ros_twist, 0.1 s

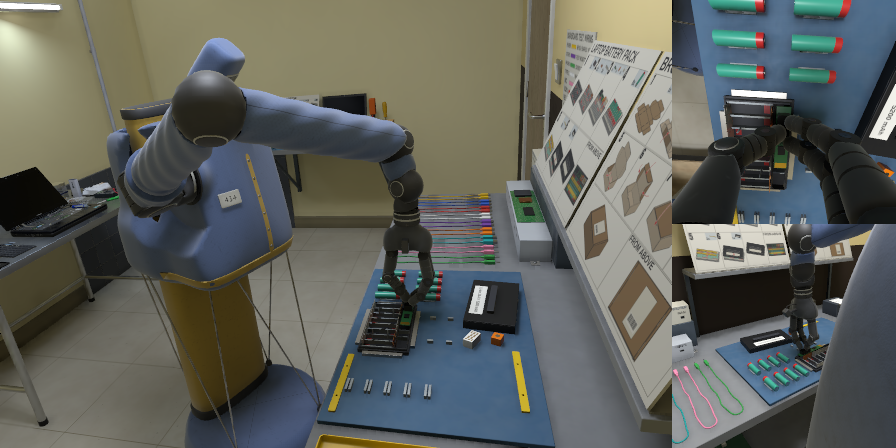R 707 -9 868, 2 -7 -100, 91 40 -1, 0, tips 0 -9 177, 15 10 178, -15 10 178. Base. Camera 1243 -868 1454, -61 71 -36, 78 62 -10

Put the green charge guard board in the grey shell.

twist: {linear: {x: -0.007, y: -0.004, z: -0.019}, angular: {x: 0.01, y: -0.04, z: -0.05}}
gripper: {position: 0.000}
thumb: {thumb_x: 0.000, thumb_y: 0.000, thumb_z: 0.000}
index: {index_x: 0.000, index_y: 0.000, index_z: 0.000}
middle: {middle_x: 0.000, middle_y: 0.000, middle_z: 0.000}
cmd_vel: {linear: {x: 0.000, y: 0.000}, angular: {z: 0.00}}
